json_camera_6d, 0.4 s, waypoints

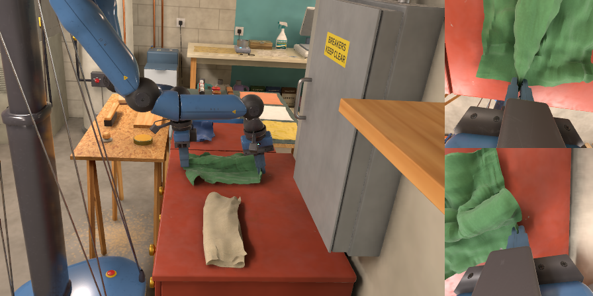R 126 68 1307, 18 86 48, 98 -18 -5, 2. L -126 47 1348, 4 91 40, 4 40 -91, 9. Base. Camera 1530, 6 -91 -40
{"right": {"position": [0.126, 0.068, 1.307], "rotation": [-0.046, -0.483, 0.874, 0.983, -0.178, -0.047], "gripper": 0.002}, "left": {"position": [-0.126, 0.047, 1.348], "rotation": [0.998, -0.057, 0.022, 0.043, 0.402, -0.915], "gripper": 0.009}, "base": [0.000, 0.000, 0.000]}

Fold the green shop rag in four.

{"right": {"position": [0.126, 0.068, 1.307], "rotation": [-0.045, -0.483, 0.874, 0.983, -0.177, -0.047], "gripper": 0.000}, "left": {"position": [-0.125, 0.050, 1.349], "rotation": [0.998, -0.058, 0.022, 0.044, 0.401, -0.915], "gripper": 0.000}, "base": [0.000, 0.000, 0.000]}
